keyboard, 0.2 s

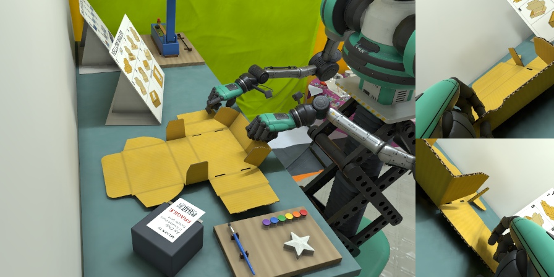R 51 672 1140, -46 88 -13, -71 -45 -54, 31, tips 16 15 107, 16 78 108, 6 44 74, -10 40 66, -21 39 60. L 164 629 916, -48 87 -7, 86 48 16, 0, tips 18 -36 106, 20 -51 105, 6 -45 68, -10 -42 57, -22 -41 52. Base. Camera 689, 2 56 83, 100 -4 0

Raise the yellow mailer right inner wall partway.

R> a17 r1 s3 x1 L> r5 middle 0 -1 -1
